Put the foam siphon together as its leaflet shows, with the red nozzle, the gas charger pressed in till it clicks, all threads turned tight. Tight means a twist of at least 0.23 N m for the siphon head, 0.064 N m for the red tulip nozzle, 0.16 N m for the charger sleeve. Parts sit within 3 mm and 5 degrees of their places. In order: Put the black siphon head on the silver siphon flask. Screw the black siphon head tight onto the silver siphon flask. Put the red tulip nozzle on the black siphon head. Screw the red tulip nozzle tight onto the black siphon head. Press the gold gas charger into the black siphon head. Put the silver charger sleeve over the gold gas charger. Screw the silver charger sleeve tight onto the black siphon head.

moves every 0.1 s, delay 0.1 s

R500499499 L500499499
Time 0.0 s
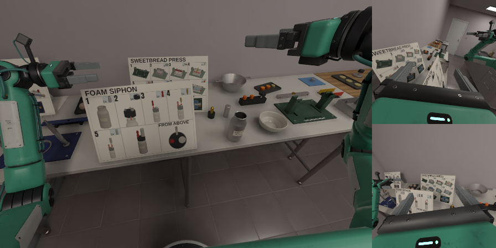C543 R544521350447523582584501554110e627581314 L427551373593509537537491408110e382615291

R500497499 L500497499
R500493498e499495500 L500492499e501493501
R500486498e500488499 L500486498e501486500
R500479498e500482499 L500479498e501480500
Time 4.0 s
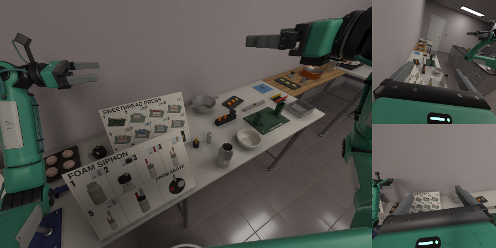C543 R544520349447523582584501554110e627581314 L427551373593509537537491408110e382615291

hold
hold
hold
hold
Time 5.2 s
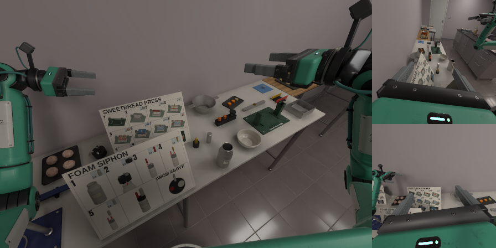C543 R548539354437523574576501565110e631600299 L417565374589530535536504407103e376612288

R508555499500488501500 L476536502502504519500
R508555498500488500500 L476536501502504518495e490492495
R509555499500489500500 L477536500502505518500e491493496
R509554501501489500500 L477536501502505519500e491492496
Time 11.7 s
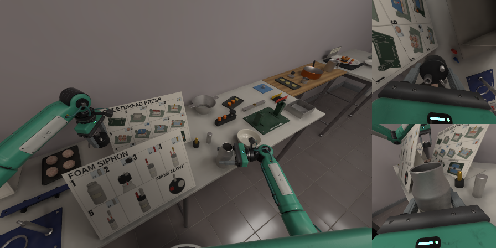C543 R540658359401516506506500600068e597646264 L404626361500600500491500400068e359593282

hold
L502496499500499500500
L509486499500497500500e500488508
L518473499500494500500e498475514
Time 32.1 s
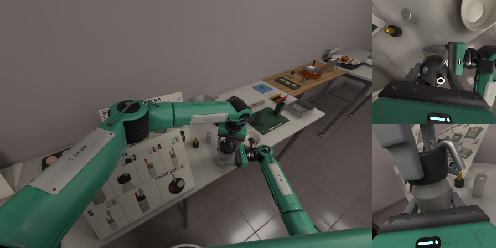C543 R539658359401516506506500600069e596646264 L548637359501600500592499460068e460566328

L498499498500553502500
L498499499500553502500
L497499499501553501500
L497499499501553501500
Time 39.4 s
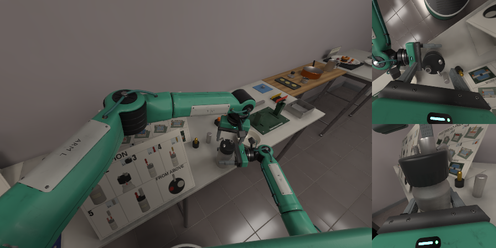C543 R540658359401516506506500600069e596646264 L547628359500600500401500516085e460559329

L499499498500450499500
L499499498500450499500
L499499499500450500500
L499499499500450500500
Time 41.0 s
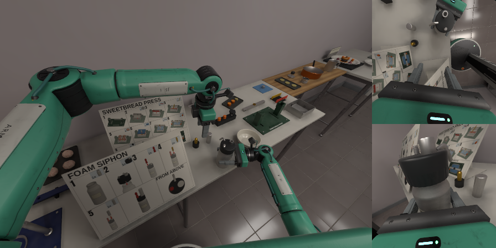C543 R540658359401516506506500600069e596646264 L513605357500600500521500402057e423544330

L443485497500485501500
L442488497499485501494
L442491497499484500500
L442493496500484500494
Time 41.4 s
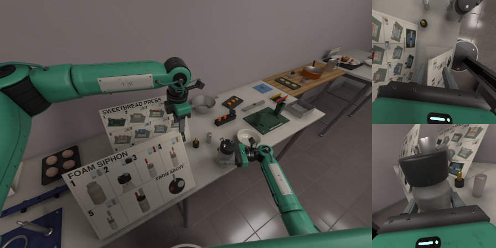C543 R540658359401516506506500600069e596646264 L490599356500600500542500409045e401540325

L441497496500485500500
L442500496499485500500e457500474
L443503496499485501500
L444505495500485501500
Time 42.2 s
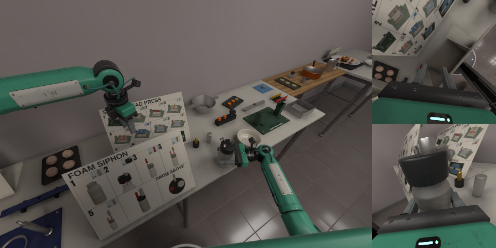C543 R540658359401516506506500600069e596646264 L442601353500600500578500438039e364543300

L451526490500485500500
L455530489500484501500
L460537486500484501500
L466542485500485500500
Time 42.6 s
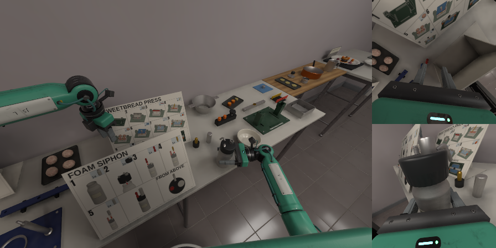C543 R540657359401516506506500600069e597646264 L421612350500600500591500458039e352548286

L473547483500485500500
L481549482500484500500
L489550481500484500500e496516491
L496550481500485500500e498515495
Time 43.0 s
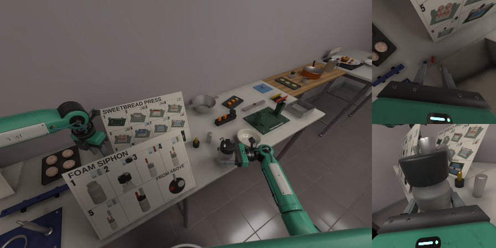C543 R540657360401516506506500600069e597646264 L409632343500600500598500479039e347556276

L500542483501488500500
L501533487501490500500
L501517493
hold
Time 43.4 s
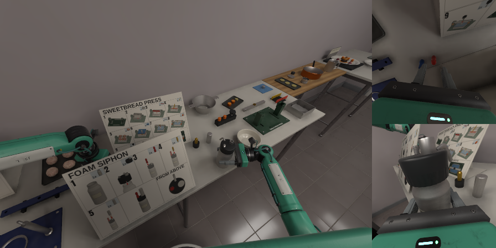C543 R540658360401516506506500600069e597646264 L408651337500600500600500498039e346562274

L500499499500500500500
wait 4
L501499499
L502499499
hold
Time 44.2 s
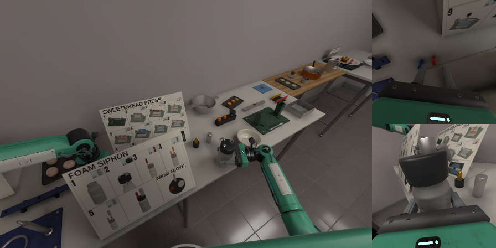C543 R540658360401516506506500600069e597646264 L408652336500600500600500499039e346563274

hold
L501499500
hold
hold
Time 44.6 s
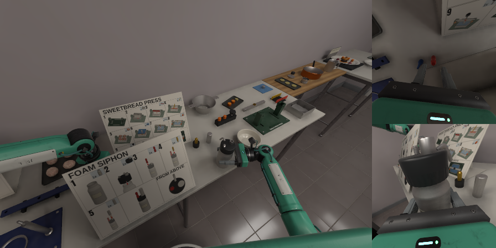C543 R540658360401516506506500600069e597646264 L408652336500600500600500499039e346563275

Le503491507
Le504480511
Le505476513
Re500499502 L501499498e506478512
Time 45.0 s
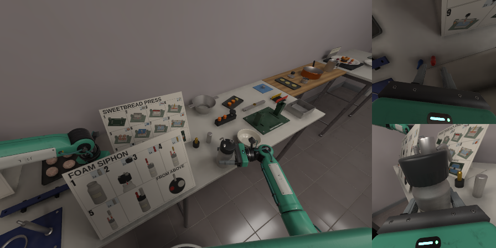C543 R540657360401516506506500600069e597646264 L408652337500600500600500499039e347559277

Le507478512
Le508476513
Le510475514
Le512475516
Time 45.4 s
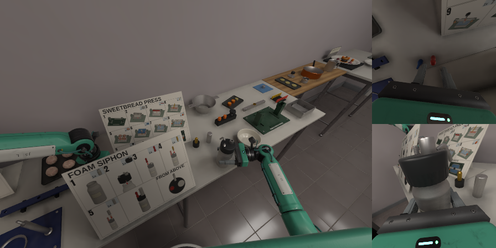C543 R540657360401516506506500600069e597646264 L408652336500600500600500499039e349549281

hold
hold
hold
hold
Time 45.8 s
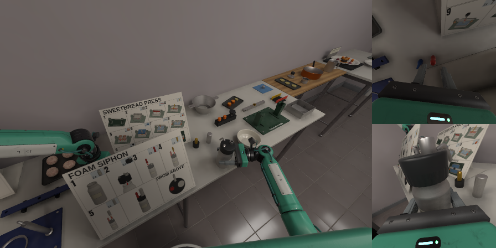C543 R540658359401516506506500600069e597646264 L408652336500600500600500499039e352543284

hold
L498510499
L497521500e499520502
L497528500e498531501
L499529499e498535500
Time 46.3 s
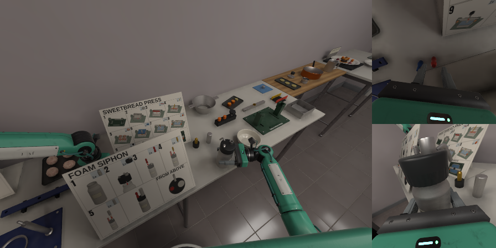C543 R540658360401516506506500600069e596646264 L407657337500600500600500499039e352546285

Re500500502 L500527499e500530500
L500523499e501527500
L500513499
hold
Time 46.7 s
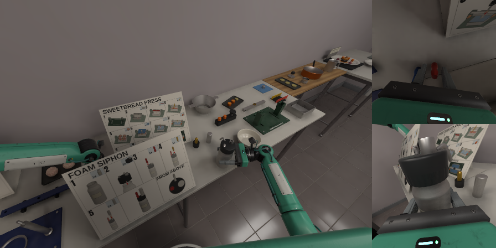C543 R540658359401516506506500600069e597646264 L407668337500600500600500499039e351559284

hold
hold
hold
L500499499500482500500
L500499499500464500500
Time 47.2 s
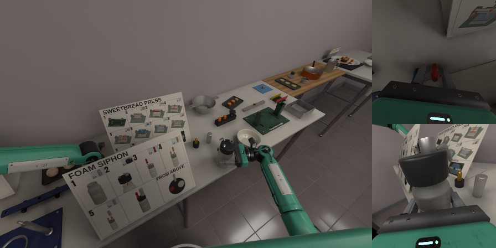C543 R540658359401516506506500600069e597646264 L407670336500600500600500499039e351561284

L500500499500456500500
L501499499500456500500e500503500
L501499499500455500500
L501499500500458500500
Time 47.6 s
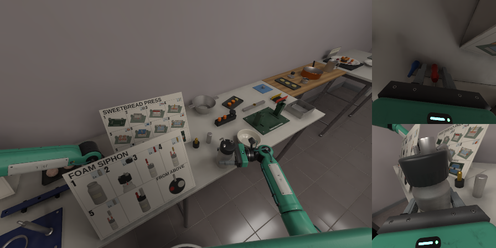C543 R540658360401516506506500600069e597646264 L407670336500600500584500554039e351563283

L500499499500468500500
L500499499500480500500
L500499499500490500500
hold
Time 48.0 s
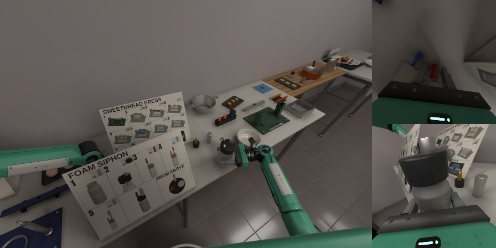C543 R540658360401516506506500600069e597646264 L407670337500600500550500587039e350564282

hold
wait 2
L502500498500500500487
L503500498500500500470
hold
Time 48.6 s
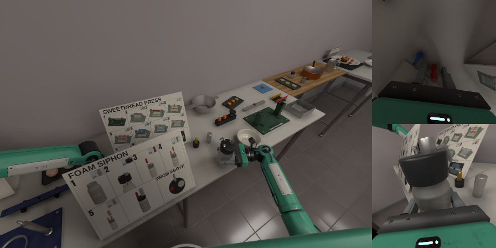C543 R540658360401516506506500600069e597646264 L407670336500600500547500588029e350564282

hold
hold
L500497499
L501485500500502500500e499491500
L502470502500505500500e497486497
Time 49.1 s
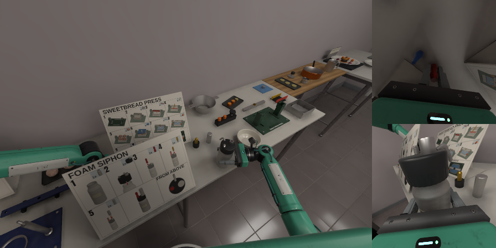C543 R540658359401516506506500600069e597646264 L408670336500600500547500588018e350564282

L503455505500509500500e497480497
L505447506500512500500e497479496
Re500499502 L508443508500514501500e499478498
Re501498502 L511444508500514500500e501478502
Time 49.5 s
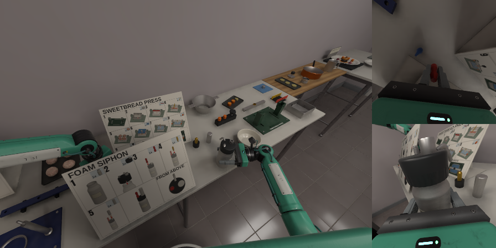C543 R540657360401516506506500600069e597646264 L409653338500600500557500582018e348556280

L516447509500514500500e504479506
L521447510500513500500e508480512
L527450510499513501500e512479518
L532453510500514500500
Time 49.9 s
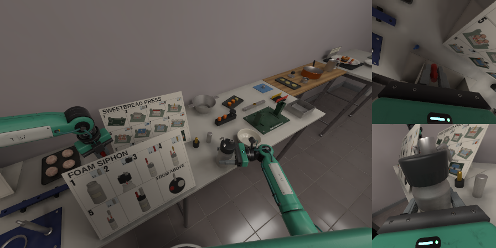C543 R540657360401516506506500600069e597646264 L415630343500600500573500569018e350547281

L536457510500514500500
L539459511500514500500
L543463511500514500500
L546468510500514500500
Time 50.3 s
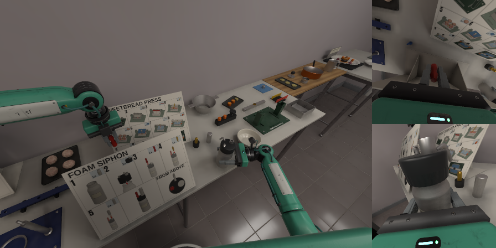C543 R540657360401516506506500600069e597646264 L430611347500600500585500552018e357539291

L549472510500513500500e533482532
L550475509500513500500
L552478509500514500500
L553483508500514500500
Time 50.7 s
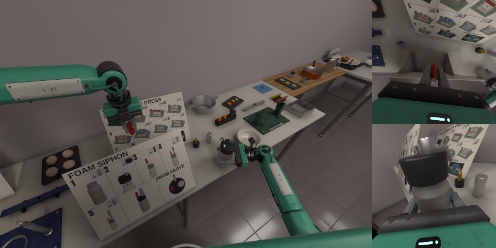C543 R540658359401516506506500600069e597646264 L450599352500600500594501534018e371532304

L555486508501514499500
L555489508501513499500
L556492507500513500500e548495525
L555496507500514500500e550497523
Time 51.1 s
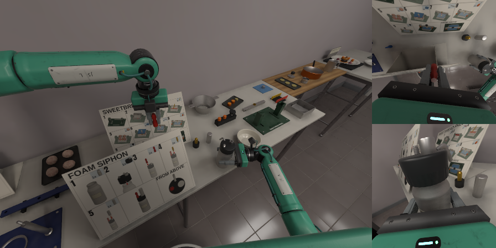C543 R540658359401516506506500600069e597646264 L473593356500600500599500514018e389529316

L556499506501514499500
L556502505501514499500
L555506504500513500500
L555509503500513500500
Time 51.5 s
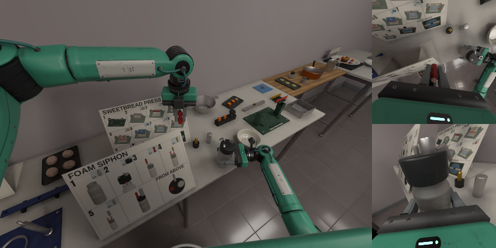C543 R540658359401516506506500600069e597646264 L497593359500600500600500494018e410529325

L554513502501514499500
L553517501501514499500
L550523500501514500500
L547528498501514500500
